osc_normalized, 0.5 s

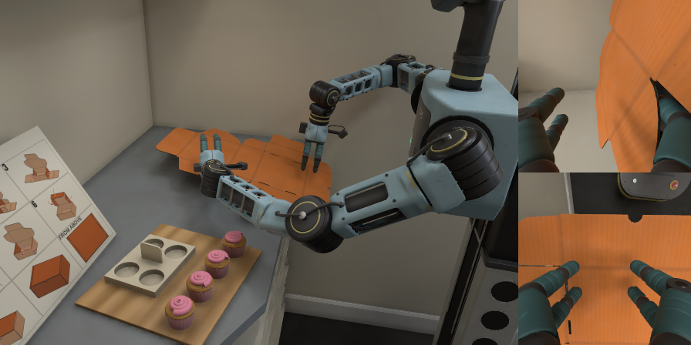R 381 -284 900, 10 1 -99, -10 100 0, 58, tips 19 -37 131, 19 38 131, -19 37 131, -19 -37 131. L 648 -113 955, 41 -90 -15, -6 14 -99, 94, tips 19 55 131, 19 -55 131, -19 -55 131, -19 55 131. Base. Camera 243 933 1463, 22 -87 -45, -97 -26 3

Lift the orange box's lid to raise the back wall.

[0.411, 0.039, 0.056, 0.042, -0.512, 0.001, -0.04, 0.000, 0.000, 0.000, 0.000, 0.000, 0.000, 0.000, 0.000, 0.000, 0.000, 0.000, 0.000, 0.000, 0.000, 0.000, 0.000, 0.000, 0.000, -0.67, 0.000, -0.006, -0.006, 0.000, 0.000, 0.000, 0.000, 0.000, 0.000, 0.000, 0.000, 0.000, 0.000, 0.000, 0.000]
